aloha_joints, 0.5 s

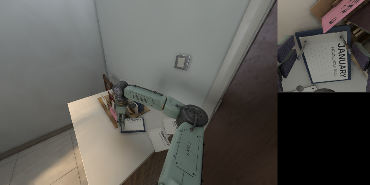R joints 28 97 -80 105 98 -95 -19, 675 214 75, 4 5 -100, 99 12 4, 95. Torso joints 619. Base. Camera 245 18 553, 85 17 -50, 20 -98 0
[0.492, 1.687, -1.395, 1.831, 1.703, -1.655, -0.335, 0.79, 0.619, 0.000, 0.000, 0.000]

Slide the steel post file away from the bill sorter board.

[0.492, 1.688, -1.395, 1.831, 1.703, -1.655, -0.335, 0.67, 0.619, 0.000, 0.000, 0.000]
